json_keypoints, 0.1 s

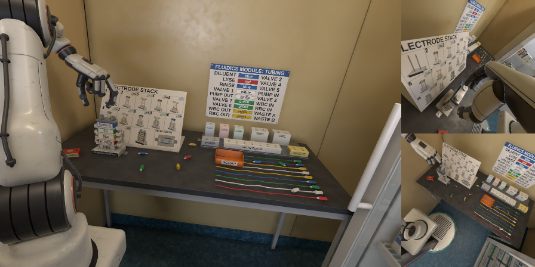R 607 175 231, 0 0 -100, 19 -98 0, 68, tips 20 22 177, 34 111 178, 9 111 178, -14 57 90, -30 55 81. Base. Camera -233 -302 500, 92 4 -39, 8 -99 9
{"arm": {"points": [606.4, 175.1, 350.7, 598.0, 218.3, 230.7, 615.0, 132.2, 230.6], "thumb": [20.3, 22.1, 176.7], "index": [33.7, 111.1, 178.1], "middle": [9.2, 111.3, 178.2], "ring": [-13.8, 57.1, 90.3], "little": [-29.9, 54.6, 81.1]}, "base": [0.0, 0.0, 0.000]}

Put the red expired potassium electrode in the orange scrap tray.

{"arm": {"points": [601.6, 179.5, 349.6, 581.5, 222.8, 229.7, 624.2, 137.7, 229.6], "thumb": [20.6, 18.3, 176.4], "index": [33.8, 114.8, 177.8], "middle": [9.2, 115.0, 178.1], "ring": [-13.8, 57.1, 93.3], "little": [-29.9, 54.6, 83.1]}}
